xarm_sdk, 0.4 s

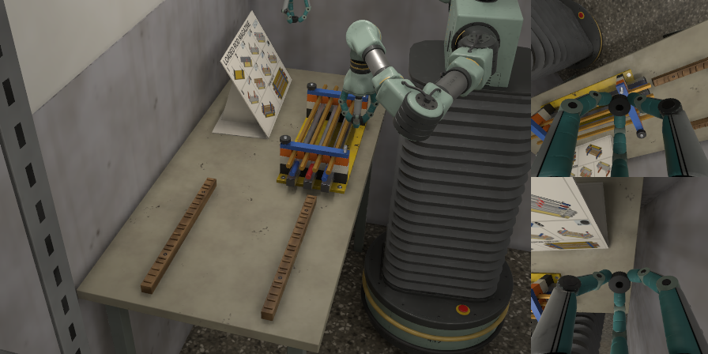R 622 -342 221, 0 0 -100, -55 -84 0, 27, tips 0 -21 146, 19 11 146, -18 11 146. L 340 327 219, 0 0 -100, -4 100 0, 26, tips 0 21 146, 19 -10 146, -18 -9 147. Base. Camera 282 1864 1119, 16 -79 -58, -98 -20 0
right.set_servo_cartesian([622.5, -341.8, 220.6, -179.9, 0.0, -33.0])
right.set_gripper_position(159)
right.move_thumb(0.0, -21.3, 146.1)
right.move_index(18.7, 10.6, 146.1)
right.move_middle(-18.1, 10.7, 145.7)
left.set_servo_cartesian([340.4, 327.5, 218.5, 179.9, -0.2, -177.8])
left.set_gripper_position(154)
left.move_thumb(0.0, 21.3, 146.1)
left.move_index(18.5, -10.4, 146.0)
left.move_middle(-17.6, -9.5, 146.6)
base.move(0.0, 0.0, 0.0)

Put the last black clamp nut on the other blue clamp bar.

right.set_servo_cartesian([572.4, -285.8, 265.6, -180.0, 0.3, 2.1])
right.set_gripper_position(72)
right.move_thumb(0.0, -12.1, 142.6)
right.move_index(6.5, 3.6, 140.3)
right.move_middle(-7.1, 3.7, 140.7)
left.set_servo_cartesian([348.6, 325.1, 204.1, 179.9, 0.1, -168.5])
left.set_gripper_position(66)
left.move_thumb(0.0, 10.5, 141.7)
left.move_index(6.8, -3.0, 140.0)
left.move_middle(-5.4, -2.6, 141.1)
base.move(0.1, 0.0, 0.0)
